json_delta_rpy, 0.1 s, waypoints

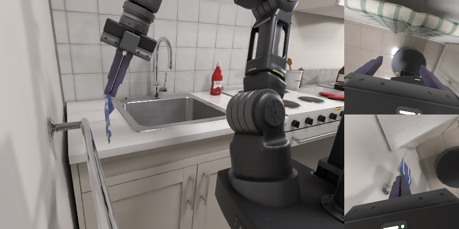R 376 -346 1134, 36 -10 -93, -92 16 -37, 2. L 326 198 1068, 0 0 -100, 0 -100 0, 110. Camera 461 147 1246, -42 -84 -33, -90 44 4

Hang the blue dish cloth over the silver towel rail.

{"right": {"position": {"x": 5.4, "y": 76.5, "z": 11.7}, "rotation": {"roll": 0.8, "pitch": -2.3, "yaw": 5.1}, "grip": 0.00}, "left": {"position": {"x": 0.6, "y": -0.8, "z": -0.1}, "rotation": {"roll": -0.1, "pitch": 0.0, "yaw": 0.0}}}
